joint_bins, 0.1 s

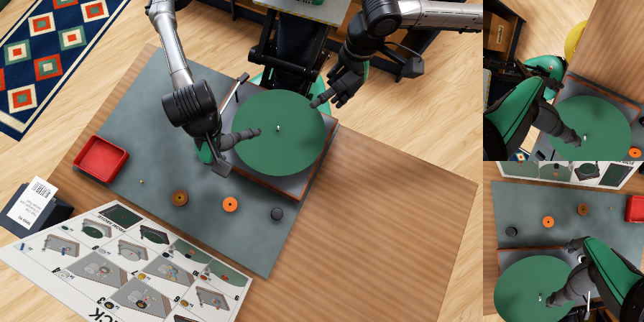R joints 102 3 -80 45 -89 101 -95, 569 39 1016, -50 44 -74, 55 -49 -67, 96, tips 15 -11 123, 24 105 124, 6 105 125, -10 40 73, -22 38 67. L joints 106 69 -82 134 -80 94 32, 391 183 1013, 56 -38 -74, 62 -41 68, 96, tips 15 12 123, 24 -106 124, 6 -106 125, -10 -40 66, -21 -39 60. Torso joints 234. Base. Camera 745 163 1588, -25 -18 -95, -40 92 -6

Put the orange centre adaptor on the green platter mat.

128 128 128 128 128 128 128 255 128 128 128 128 128 128 128 128 128 128 129 126 128 127 127 128 128 128 128 128 128 128 255 128 128 128 128 128 128 128 128 128 128 128 128 128 128 128 128 128 128 128
